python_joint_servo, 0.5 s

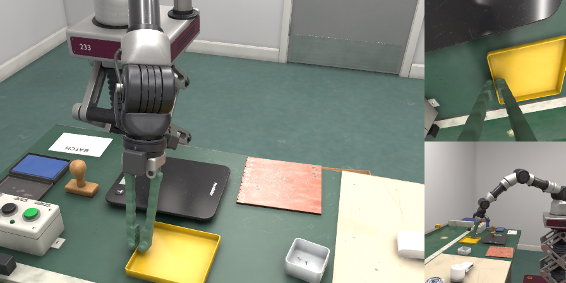R joints -36 66 -11 68 -1 32 34, 682 327 25, 30 -1 -95, 1 100 0, 2. Torso joints 183. Camera 1175 599 588, -80 -23 -55, -28 96 0
arm.servo_j([-0.621, 1.144, -0.187, 1.183, -0.014, 0.550, 0.587])
arm.gripper.move(0.002)
torso.move(0.183)

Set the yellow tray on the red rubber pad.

arm.servo_j([-0.623, 1.073, -0.187, 1.201, -0.018, 0.602, 0.578])
arm.gripper.move(0.000)
